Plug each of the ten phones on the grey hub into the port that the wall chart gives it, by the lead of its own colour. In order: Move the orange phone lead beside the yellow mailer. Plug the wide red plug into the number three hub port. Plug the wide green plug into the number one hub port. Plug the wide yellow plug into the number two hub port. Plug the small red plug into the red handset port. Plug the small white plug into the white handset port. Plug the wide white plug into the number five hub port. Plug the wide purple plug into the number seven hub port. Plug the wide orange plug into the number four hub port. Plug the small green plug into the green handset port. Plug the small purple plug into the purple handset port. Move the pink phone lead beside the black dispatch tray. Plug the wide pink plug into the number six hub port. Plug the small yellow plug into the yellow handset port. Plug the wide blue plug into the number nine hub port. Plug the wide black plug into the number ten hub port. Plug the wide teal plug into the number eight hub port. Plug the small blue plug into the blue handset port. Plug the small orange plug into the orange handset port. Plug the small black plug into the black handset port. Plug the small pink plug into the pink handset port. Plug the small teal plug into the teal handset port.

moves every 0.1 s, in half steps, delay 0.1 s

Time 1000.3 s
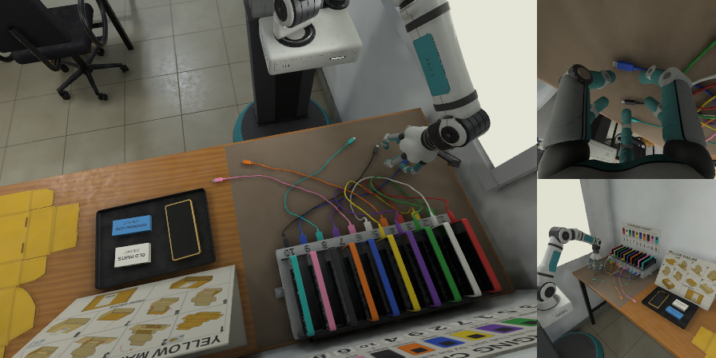C567 R594683349490596526401492489062t500461647i538490647m523531646r478531646l463488646e551576409

R504482499499466496500i499498499
R504492501500464498500
R504498501500464498500
R504498499499466496500
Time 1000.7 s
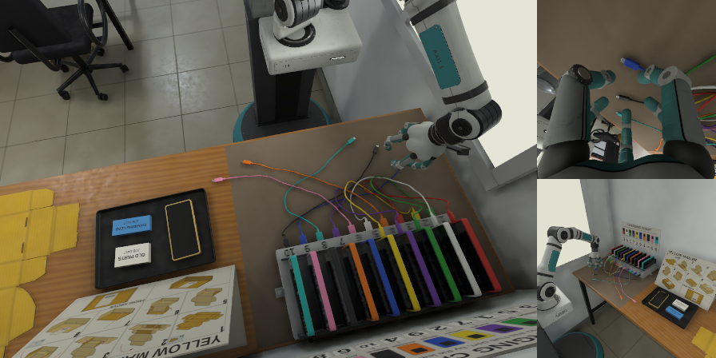C567 R595681349485597521407494463062t500461647i537488646m523531646r478531646l463488646e551575410

R504496499499466496500
R504496499497466497500
R504498501497466497500
R504498501499464496500
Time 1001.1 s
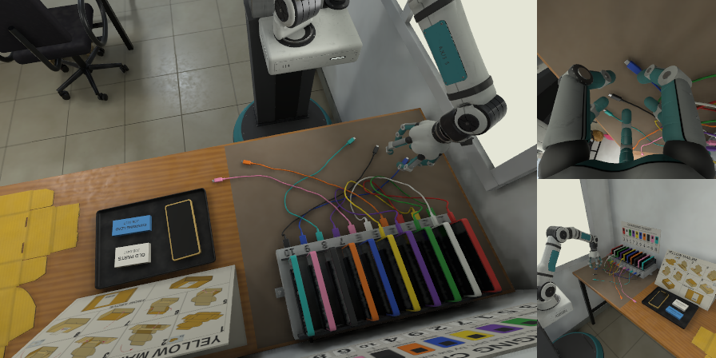C567 R597680348483597515422496438062t500461647i537488646m523531646r478531646l463488646e553575412

R504498499499464496500
R504498499499466496500
R502498501499466496500
R502498501499466496500
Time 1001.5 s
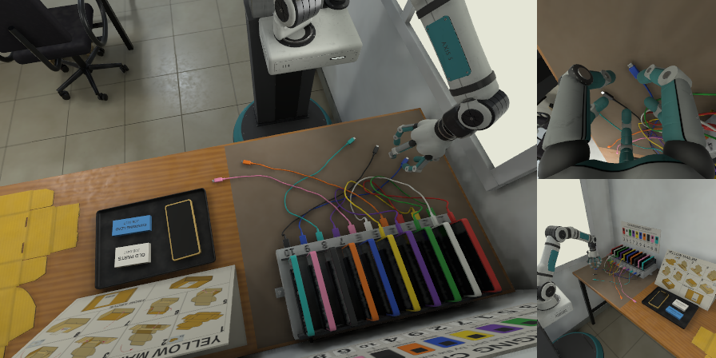C567 R598681347482598510441498419062t500461647i537488646m523531646r478531646l463488646e553574413

R504496499497466495500
R504496499497464495500
R504498501499464496500
R504498501499466496500
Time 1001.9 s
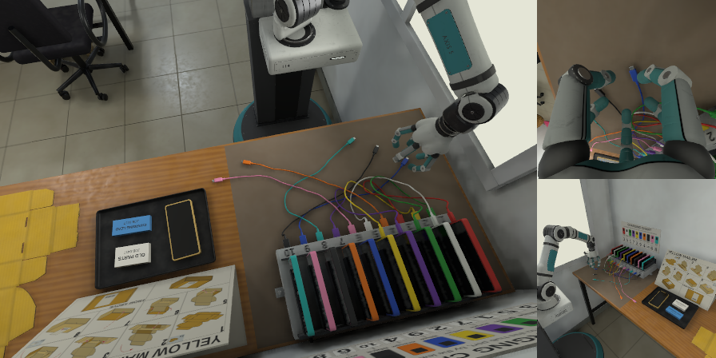C567 R599680347483598505462498408062t500461647i537488646m523531646r478531646l463488646e553573415

R502498500499466496500
R502498500499466496500
R504498499497466497500
R504496499497466497500
